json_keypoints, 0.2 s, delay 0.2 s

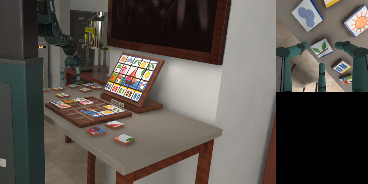R 511 40 841, 0 0 -100, -99 15 0, 74, tips 0 -46 153, 39 23 153, -39 23 153. Base. Camera -957 -653 1195, 95 19 -24, 21 -97 6
{"arm": {"points": [510.2, 40.0, 960.6, 557.2, 32.5, 840.8, 464.1, 46.5, 840.5], "thumb": [0.0, -45.6, 152.8], "index": [39.3, 22.7, 152.5], "middle": [-39.1, 22.6, 152.9]}, "base": [0.0, 0.0, 0.000]}

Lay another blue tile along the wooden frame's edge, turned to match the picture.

{"arm": {"points": [510.1, 40.9, 941.3, 553.1, 34.2, 821.5, 468.0, 46.7, 821.1], "thumb": [0.0, -39.8, 152.7], "index": [34.7, 20.3, 152.4], "middle": [-34.5, 20.2, 152.8]}}
